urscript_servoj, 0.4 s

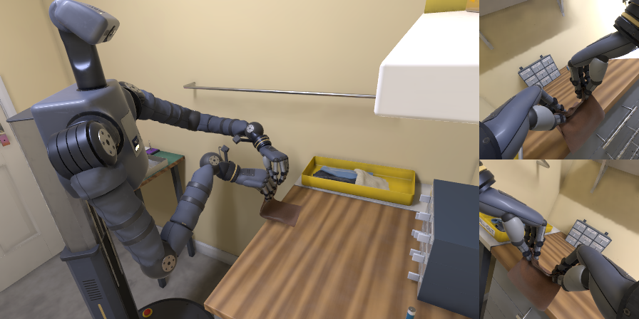R joints 13 4 -46 116 -34 -85 62, 505 -24 239, 40 9 -91, 88 -32 36, 0, tips 14 41 125, 21 52 126, 5 51 126, -13 47 121, -27 49 109. L joints 50 38 -63 91 96 -40 -29, 550 40 238, -1 -41 -91, -48 80 -35, 0, tips 14 -42 125, 23 -53 126, 3 -51 126, -13 -47 122, -27 -49 109. Torso joints 808. Base. Camera 324 -817 768, 11 89 -44, 98 -16 -8
servoj([0.2355, 0.0777, -0.8012, 2.0246, -0.5913, -1.4835, 1.0846]) # right
rq_move(255) # right
set_thumb([0.014, 0.041, 0.125]) # right
set_index([0.021, 0.052, 0.126]) # right
set_middle([0.005, 0.051, 0.126]) # right
set_ring([-0.013, 0.047, 0.121]) # right
set_little([-0.027, 0.049, 0.109]) # right
servoj([0.8795, 0.6718, -1.0958, 1.5855, 1.6797, -0.6997, -0.5147]) # left
rq_move(255) # left
set_thumb([0.014, -0.042, 0.125]) # left
set_index([0.023, -0.053, 0.126]) # left
set_middle([0.003, -0.051, 0.126]) # left
set_ring([-0.013, -0.047, 0.122]) # left
set_little([-0.027, -0.049, 0.109]) # left
set_torso([0.808])
set_base([0.000, 0.000, 0.0000])

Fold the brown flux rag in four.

servoj([0.2973, 0.1371, -0.7432, 1.9961, -0.3624, -1.4880, 1.0892]) # right
set_thumb([0.018, 0.072, 0.110]) # right
set_index([0.019, 0.033, 0.118]) # right
set_middle([0.005, 0.042, 0.121]) # right
set_ring([-0.013, 0.047, 0.122]) # right
servoj([0.9613, 0.5876, -1.1538, 1.4640, 1.6495, -0.8075, -0.4690]) # left
set_thumb([0.019, -0.073, 0.110]) # left
set_index([0.019, -0.032, 0.118]) # left
set_middle([0.005, -0.042, 0.121]) # left
set_ring([-0.013, -0.046, 0.122]) # left
set_little([-0.027, -0.050, 0.109]) # left
set_base([0.000, 0.000, -0.0004])
